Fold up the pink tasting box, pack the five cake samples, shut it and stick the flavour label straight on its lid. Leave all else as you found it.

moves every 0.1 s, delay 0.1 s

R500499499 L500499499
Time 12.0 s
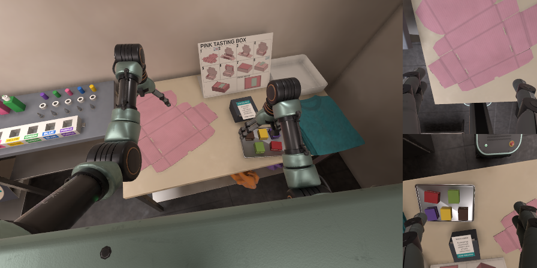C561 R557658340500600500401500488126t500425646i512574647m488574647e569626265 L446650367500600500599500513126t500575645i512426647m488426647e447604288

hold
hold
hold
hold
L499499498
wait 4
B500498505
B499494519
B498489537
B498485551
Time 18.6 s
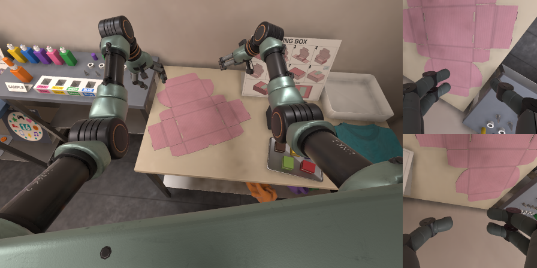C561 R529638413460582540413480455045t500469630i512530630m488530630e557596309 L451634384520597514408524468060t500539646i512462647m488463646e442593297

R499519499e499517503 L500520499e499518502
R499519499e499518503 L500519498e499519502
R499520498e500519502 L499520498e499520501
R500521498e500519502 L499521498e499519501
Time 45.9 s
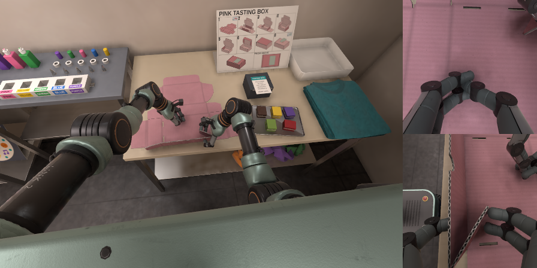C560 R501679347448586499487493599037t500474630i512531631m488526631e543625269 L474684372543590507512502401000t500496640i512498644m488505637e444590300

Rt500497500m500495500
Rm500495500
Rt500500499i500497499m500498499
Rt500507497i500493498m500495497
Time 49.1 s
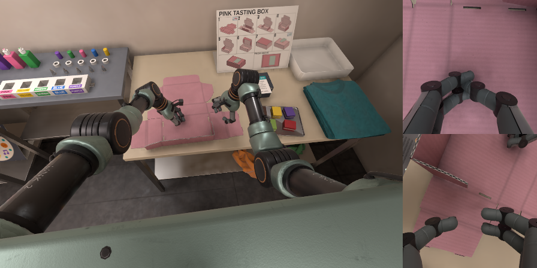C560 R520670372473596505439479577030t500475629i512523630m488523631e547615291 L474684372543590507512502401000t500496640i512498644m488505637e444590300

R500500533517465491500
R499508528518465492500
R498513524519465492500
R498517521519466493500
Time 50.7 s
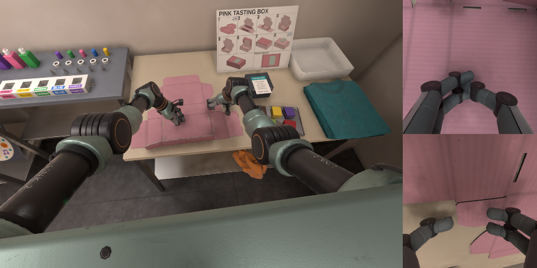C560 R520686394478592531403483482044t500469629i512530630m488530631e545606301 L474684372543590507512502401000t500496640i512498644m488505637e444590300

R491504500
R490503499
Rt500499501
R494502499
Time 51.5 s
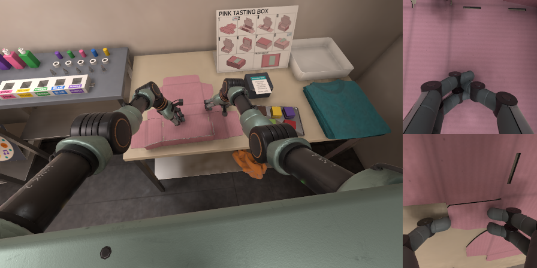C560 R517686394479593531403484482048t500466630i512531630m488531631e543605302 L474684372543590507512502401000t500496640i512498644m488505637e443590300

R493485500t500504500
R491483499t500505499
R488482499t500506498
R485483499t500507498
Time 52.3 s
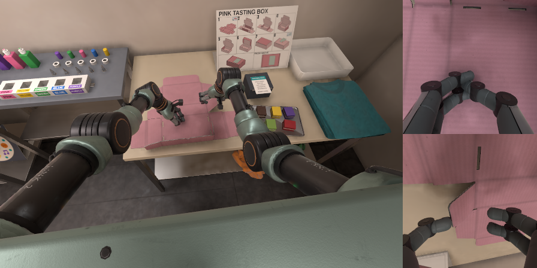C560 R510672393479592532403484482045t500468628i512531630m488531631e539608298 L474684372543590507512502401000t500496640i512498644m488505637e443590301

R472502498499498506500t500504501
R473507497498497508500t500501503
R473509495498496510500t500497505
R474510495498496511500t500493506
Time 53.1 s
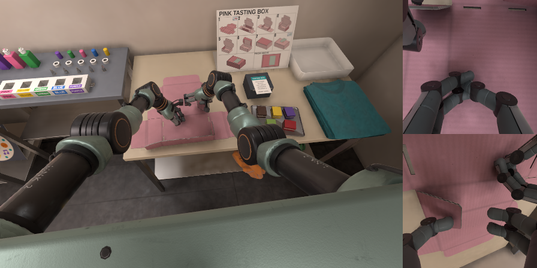C560 R490675390457586526411462475045t500469631i512531630m488531631e536604301 L474684372543590507512502401000t500496640i512498644m488505637e444590300

R489512499500499502500t500499500
R492509500
R495505500
hold
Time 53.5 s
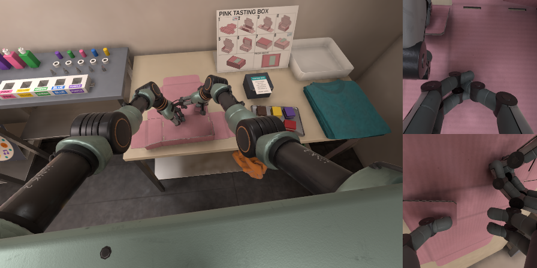C560 R485679390454585526412460474046t500467631i512531630m488531631e534600304 L474684372543590507512502401000t500496640i512498644m488505637e444590300

Rt500500499
hold
hold
R500500501t500501499
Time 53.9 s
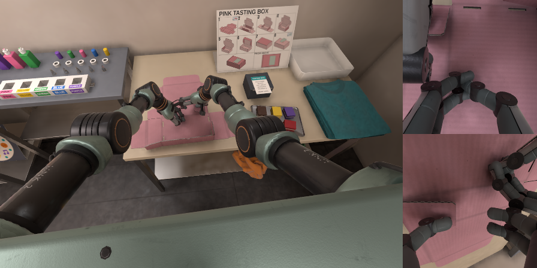C560 R485679389454585526412460474046t500467630i512531630m488531631e534600304 L474684372543590507512502401000t500496640i512498644m488505637e444590300

R502497501
R507494502500500499500
R516488503500501496500
R524484505500503493500t500500501
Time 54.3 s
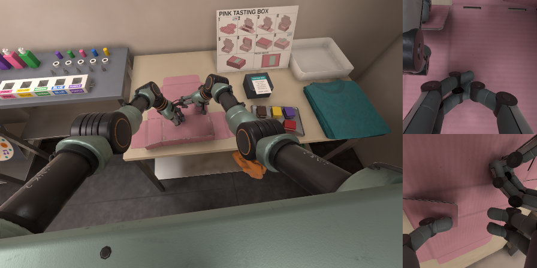C560 R487677390455585526412461474045t500468629i512531630m488531631e535602303 L474684372543590507512502401000t500496640i512498644m488505637e444590300

R529488506501504490500
R532494506501505487500
R534495503498504488500
R535491500494503490500
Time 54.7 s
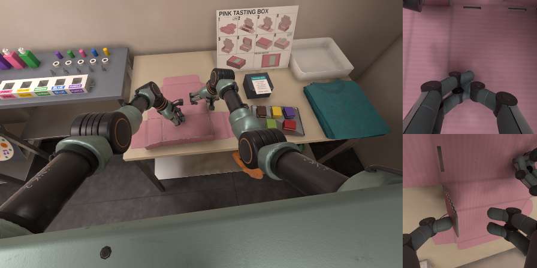C560 R501672391470591529405475479045t500468630i512531630m488531631e537606299 L474684372543590507512502401000t500496640i512498644m488505637e444590300

R536485496490501492500
R538479493487501495500
R538484490487501497500
R538495488489500497500
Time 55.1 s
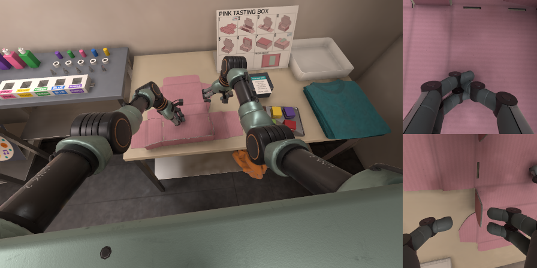C560 R517665389479596516403482484045t500468630i512531630m488531631e542606301 L474684372543590507512502401000t500496640i512498644m488505637e444590300

R538509486493500498500
R538519484496500499500
R537525482
R534525484499500500500
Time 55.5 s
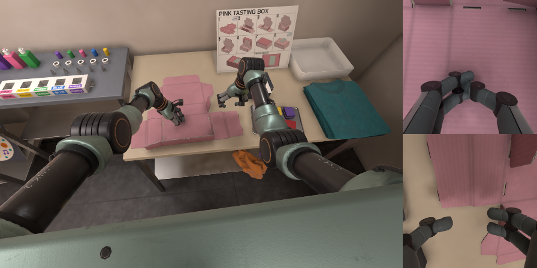C560 R533670382481598507403483486045t500468630i512531630m488531631e551609300 L474684372543590507512502401000t500496640i512498644m488505637e444590300

R522518490
R507506498
hold
hold
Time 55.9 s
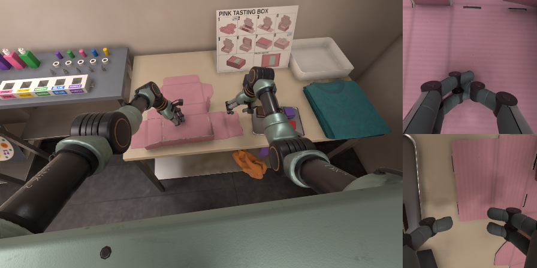C560 R541675378481598507403482486045t500468630i512531630m488531631e557613295 L474684372543590507512502401000t500496640i512498644m488505637e443590300

hold
hold
R498514501
R497526501
R496527501
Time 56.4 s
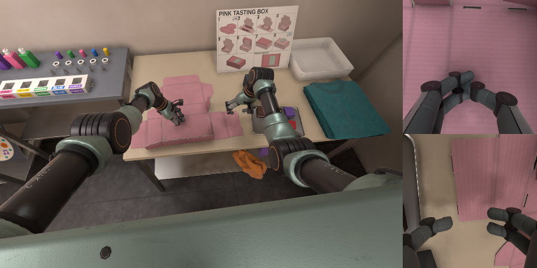C560 R541677378481598507403482486045t500468630i512531630m488531631e557612296 L474684372543590507512502401000t500496640i512498644m488505637e443590300

R496520501
R495513501
R494508500
R492503500
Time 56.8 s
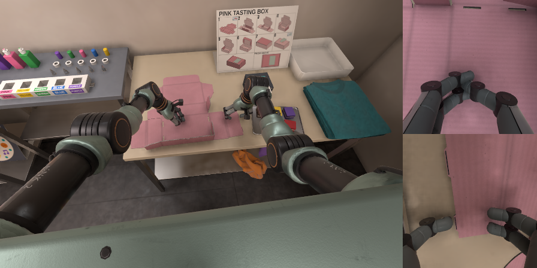C560 R539686378481598507403482486045t500468630i512531630m488531631e556611298 L474684372543590507512502401000t500496640i512498644m488505637e443590300

R490502499
R491502499499499500500
hold
R494501499t500504499
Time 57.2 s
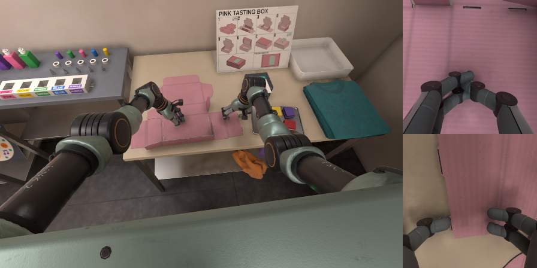C560 R538686379482598507402484486049t500465630i512531630m488531631e554611298 L474684372543590507512502401000t500496640i512498644m488505637e443590301

R494498499t500505499
R494493499t500506499
R493487499t500507499
R490484499t500508498
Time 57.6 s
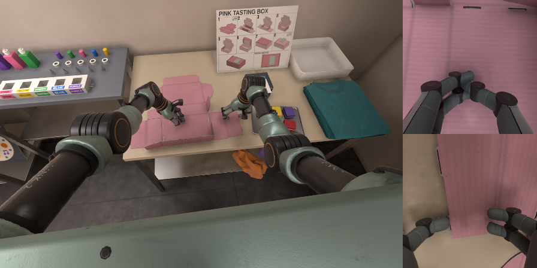C560 R537685378482598507402483485050t500464630i512531630m488531631e554611297 L474684371543590507512502401000t500496640i512498644m488505637e443590300

R488483499t500509498
R484482498t500510497
R480482498t500511497
R476484497t500512496
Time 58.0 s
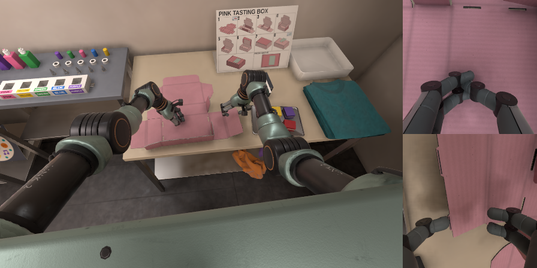C560 R535678378483598507402484485050t500464631i512531630m488531631e553612296 L474684372543590507512502401000t500496640i512498644m488505637e443590300

R473489497499500503500t500512497
R472498497499500506500t500511498
R476508497498499508500t500507501
R489521498498499508500t500502504
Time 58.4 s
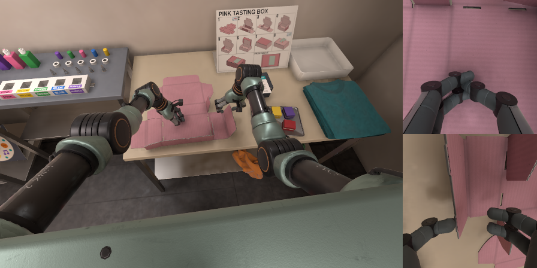C560 R527671378480598507403481486039t500475624i512531630m488531631e549613295 L474684372543590507512502401000t500496640i512498644m488505637e443590301

R502530500498500508500t500496507
R503528501499500507500t500494505
R496521500t500494503
R490516498t500494502
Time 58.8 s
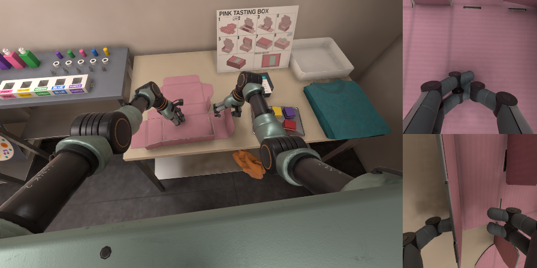C560 R526681377469595504406470486039t500475629i512531630m488531631e552611297 L474684371543590507512502401000t500496640i512498644m488505637e443589300

R488511499t500496501
R488506499500500500500t500497500
R487504499
R487504498
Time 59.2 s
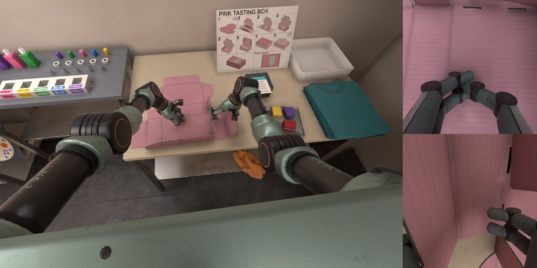C560 R523685376469595505406470485047t500467631i512531630m488531631e550611298 L474684372543590507512502401000t500496640i512498644m488505637e443590301

R487502498t500502500
R488498498t500504500
R489493498t500506500
R489487498t500509499
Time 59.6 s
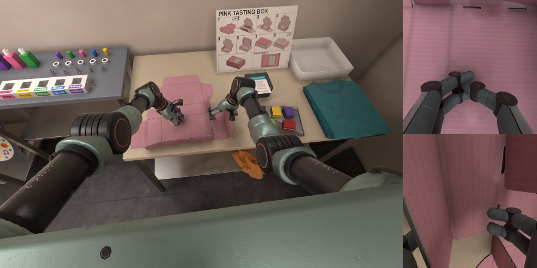C560 R520685376470595505406471485052t500462630i512531630m488531631e548611297 L474684372543590507512502401000t500496640i512498644m488505637e443590301

R487484498t500510499
R481484498499499502500t500512498
R476485497499499503500t500513498
R470486497499499504500t500515497
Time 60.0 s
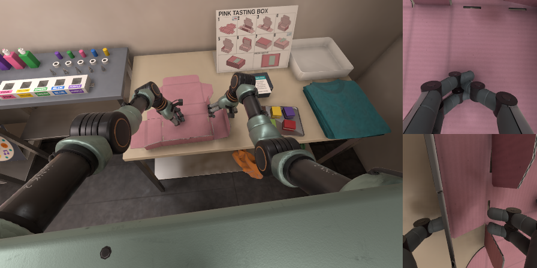C560 R518679376469595505406470485052t500461631i512531630m488531631e547612296 L473684372543590507512502401000t500496640i512498644m488505637e443590301

R467488496499499505500t500516497
R465492496499499506500t500517498
R467498495498499507500t500515500 Lt500484489
R478505496t500507504
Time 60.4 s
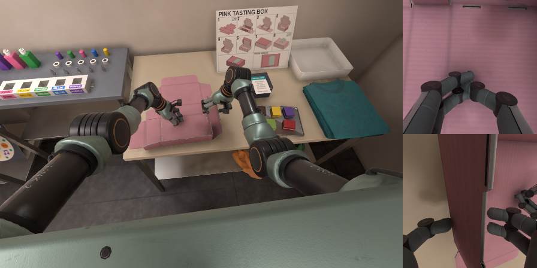C560 R510671376466594505407467484041t500473624i512531630m488531631e543612296 L472684372542590508512503401000t500495640i512498644m488505637e442590301

R490506498t500498506
Rt500493508
R502505499t500489509
R511503501499500499500t500487509
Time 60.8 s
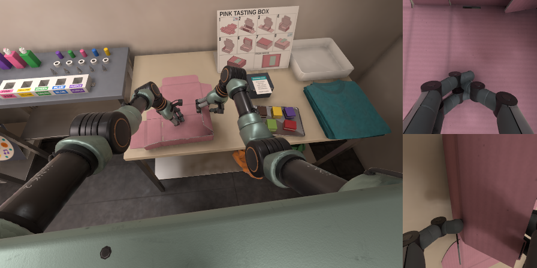C560 R505670375463593504408463484031t500483623i512531630m488531631e542611295 L474684372543590507512502401000t500495640i512498644m488505637e444590301

R521496503500501498500t500488505
R526482506t500492501
R525475503499502499500
R519466498496507501500t500498499
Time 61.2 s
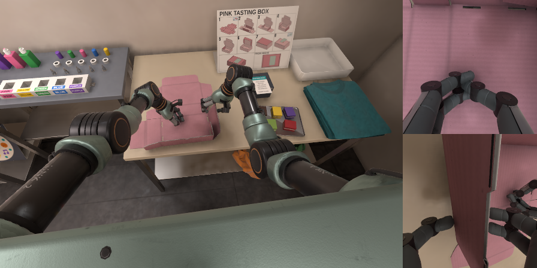C560 R512667375464593504407465485045t500469632i512531630m488531631e546612295 L474684372543590507512502401000t500496640i512498644m488505637e444589301

R513460491493513503500t500501498
R507457484489520505500
R504459482488522505500
R501474488492515503500t500501499
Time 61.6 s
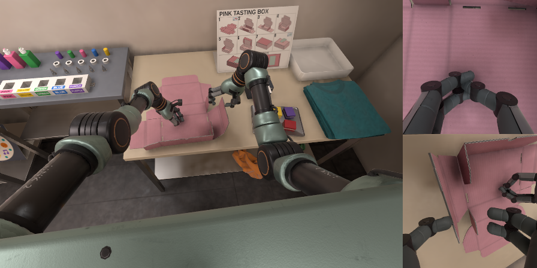C560 R518651371461592503408461505046t500468630i512531630m488531631e551614293 L473684372543590507512502401000t500496640i512498644m488505637e444589301

R500490496496506501500
hold
hold
hold
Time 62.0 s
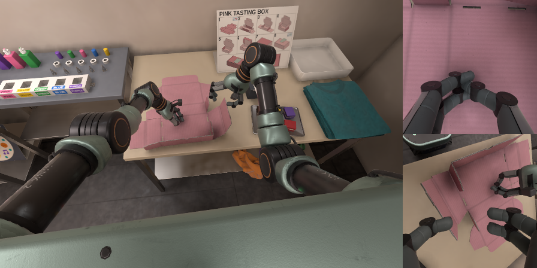C560 R518644368459591502411460520045t500468629i512531630m488531631e552615292 L473684372543590507512502401000t500496640i512498644m488505637e444590301

hold
R501501502
hold
hold
hold
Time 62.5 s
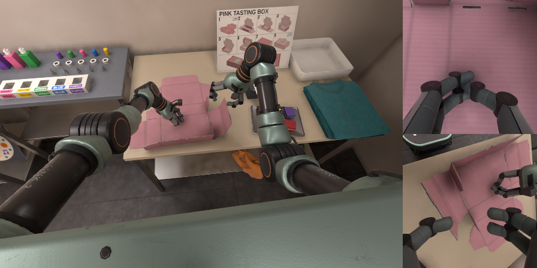C560 R519644368459591501411460520045t500468629i512531630m488531631e552615293 L473684372542590507512502401000t500496640i512498644m488505637e444589301

Rt500498502i500502502m500501502
Rt500491509i500511510m500511510
Rt500479516i500526516m500526516
Rt500465514i500532514m500533514
Rt500470508i500528507m500528507
Rt500479501
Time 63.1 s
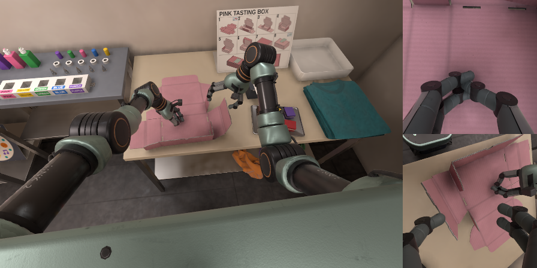C560 R519644368459591501411460520089t500448645i512554645m488554646e552615293 L473684372543590507512502401000t500496640i512498644m488505637e444589301

Rt500489499i500510500m500510499
hold
hold
Ri500501500
R498502502498503500500t500505500i500495500m500494500 L503516489e502521487
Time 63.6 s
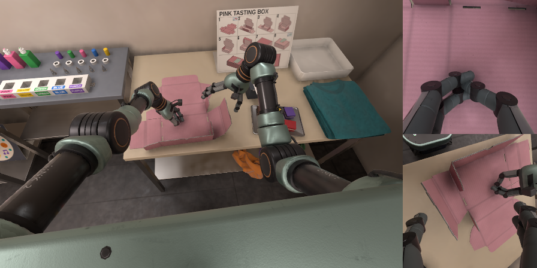C560 R519644368459591501411460520126t500425646i512574647m488574646e552615293 L473684372543590507512502401000t500496640i512498644m488505637e444589301

R493503501495509500500m500494500 L502510489499501499500
R489503500493514500500m500495500 L501504489500502500500
R487502498492516500500t500504500i500496500m500495500 L499498489500502500500
R485503496490520500500i500496500m500495500 L489491492504508503500
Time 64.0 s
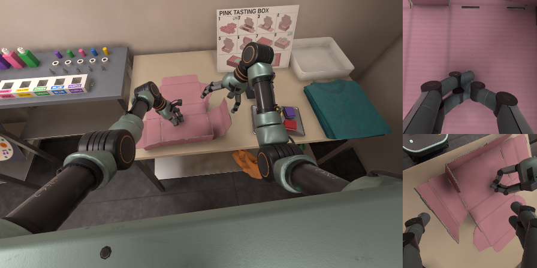C561 R516645367459591500414461532121t500430646i512569647m488568647e550615291 L473683370542591506511502401000t500496640i512499644m488505638e445600292

R481504494487525500500t500503500i500496500m500495500 L474483496510517507500m500509496
R478504494485528500500t500503500i500496500m500495500 L461477501514524510500t500483488
R476505495484530500500i500497500m500495500 L454476503516527511500
R477506496484531500500t500503500i500496500m500495500 L453477504516528512500
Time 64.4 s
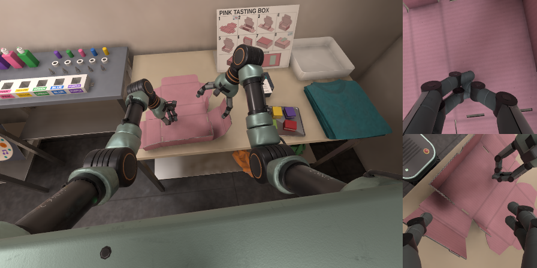C561 R509646365459591498431470566112t500434646i512564647m488562647e544614290 L464677369535593509489514402000t500496641i512499644m488504641e444608285

R477506496484530500500t500503500m500495500 L453478503516529513500
R478505496485530500500t500503500i500497500m500495500 L466483502512522509500
R478505496485530499500t500503500i500497500m500495500 L484492500506511504500
R483504496488523500500t500503500i500496500m500495500 L497498499
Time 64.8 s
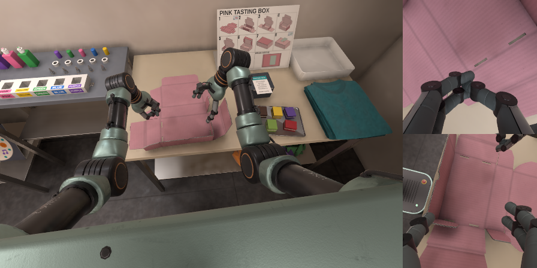C561 R499649364458590495467490594103t500438646i512560647m488556647e538613290 L445669370525595518450529418000t500496641i512499644m488504641e438612280

Rt500504499m500495500
R499500499499503500500t500504499i500496499m500495500
Rt500504500i500496500m500495500
Rt500504500i500496500m500495500
